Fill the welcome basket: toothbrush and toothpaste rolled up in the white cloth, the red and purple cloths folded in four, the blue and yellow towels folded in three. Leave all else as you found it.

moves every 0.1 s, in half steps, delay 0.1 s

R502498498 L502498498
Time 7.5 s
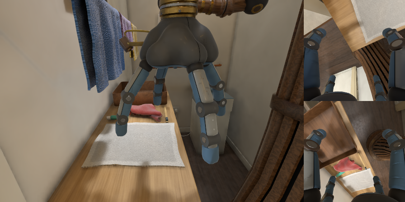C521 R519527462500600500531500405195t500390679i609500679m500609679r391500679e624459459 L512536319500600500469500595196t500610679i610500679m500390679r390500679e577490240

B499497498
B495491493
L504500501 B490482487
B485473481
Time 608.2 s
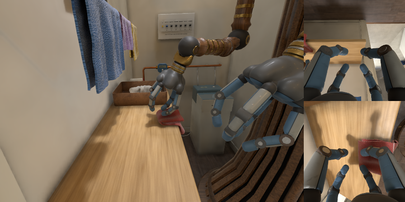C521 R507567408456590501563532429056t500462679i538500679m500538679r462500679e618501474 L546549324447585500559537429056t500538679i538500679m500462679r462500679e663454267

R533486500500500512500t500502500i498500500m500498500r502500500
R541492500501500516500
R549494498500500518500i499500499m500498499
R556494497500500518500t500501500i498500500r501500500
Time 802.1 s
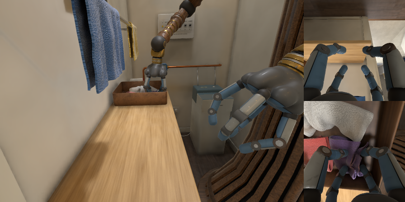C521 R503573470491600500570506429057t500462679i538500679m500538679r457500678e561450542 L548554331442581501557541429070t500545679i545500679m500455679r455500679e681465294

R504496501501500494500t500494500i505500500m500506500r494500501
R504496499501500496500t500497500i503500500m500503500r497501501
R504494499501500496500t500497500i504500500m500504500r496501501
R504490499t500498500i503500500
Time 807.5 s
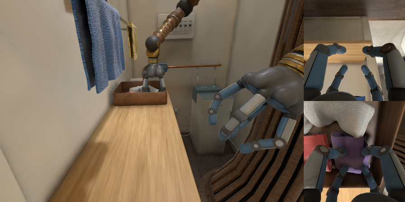C521 R501572467500600500570500428065t500458679i542500679m501543679r458500679e556449538 L548554330442581501557541429070t500545679i545500679m500455679r455500679e681465294

R504478501m499500500
R502474500t500501500
R504470499
R506464501499498504500m500499500
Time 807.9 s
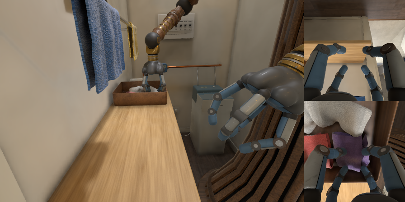C521 R502567467500600500570500428065t500458679i542500679m500543679r458500679e556446540 L548554331442581501557541429070t500545679i545500679m500455679r455500679e681465294

R507456504500498508500
R510454502500500510500
R510456500500500512500
R513462498500500512500
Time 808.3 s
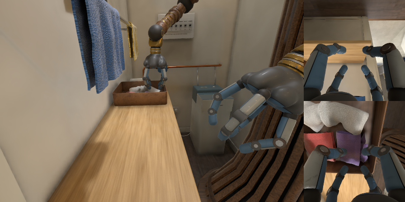C521 R503556468491600500570506429064t500458679i542500679m500542679r458500679e560442546 L548554331442581501557541429070t500545679i545500679m500455679r455500679e681465294

R515466495500500512500
R514470491502500513500
R515474487502500513500
R515482487500500510500
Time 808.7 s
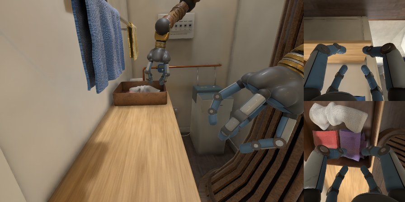C521 R506551466483598500569512429064t500458679i542500679m500542679r458500679e564441550 L548554331442581501557541429070t500545679i545500679m500455679r455500679e681465294

R512488490499500506500
R507492495499500504500
hold
hold
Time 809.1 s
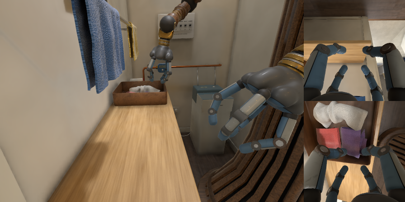C521 R507549465479598500569515429064t500459679i542500679m500542679r458500679e566442550 L548554331442581501557541429070t500545679i545500679m500455679r455500679e681465294

hold
hold
R485506503501500504500t500498500i501500500m500501500r499500500
R467514510500502508500t500497500i503500500m500503500r497500500
R454522513500502512500
